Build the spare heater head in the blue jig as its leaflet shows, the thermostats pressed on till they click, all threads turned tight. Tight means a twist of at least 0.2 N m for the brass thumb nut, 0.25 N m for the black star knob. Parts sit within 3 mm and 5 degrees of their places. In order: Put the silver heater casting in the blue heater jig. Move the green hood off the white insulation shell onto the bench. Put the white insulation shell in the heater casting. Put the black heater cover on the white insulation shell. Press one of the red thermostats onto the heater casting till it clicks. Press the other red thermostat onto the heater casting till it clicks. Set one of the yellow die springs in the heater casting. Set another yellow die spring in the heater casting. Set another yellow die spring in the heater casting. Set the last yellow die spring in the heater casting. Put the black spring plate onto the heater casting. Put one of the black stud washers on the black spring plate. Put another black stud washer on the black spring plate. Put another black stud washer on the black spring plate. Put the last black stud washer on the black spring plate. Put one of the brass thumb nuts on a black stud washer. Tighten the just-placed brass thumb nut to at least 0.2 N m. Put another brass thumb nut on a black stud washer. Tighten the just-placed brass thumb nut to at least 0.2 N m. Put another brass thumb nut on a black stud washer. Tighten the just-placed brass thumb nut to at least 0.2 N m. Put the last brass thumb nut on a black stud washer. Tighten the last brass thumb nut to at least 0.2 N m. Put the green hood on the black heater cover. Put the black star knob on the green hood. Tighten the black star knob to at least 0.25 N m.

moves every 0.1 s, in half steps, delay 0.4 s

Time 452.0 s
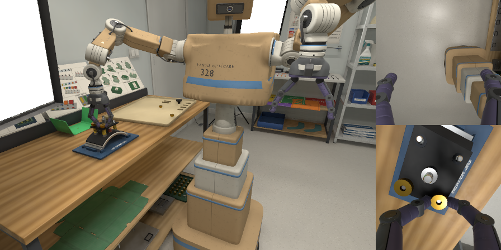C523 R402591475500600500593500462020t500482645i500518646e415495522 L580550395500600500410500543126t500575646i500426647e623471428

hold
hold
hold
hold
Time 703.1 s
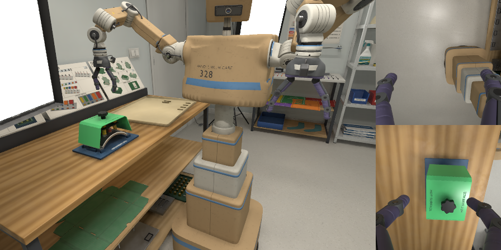C523 R400556505500600500590500456089t500447646i500553646e425473554 L578551396500600500410500544126t500575646i500426647e621472429

done
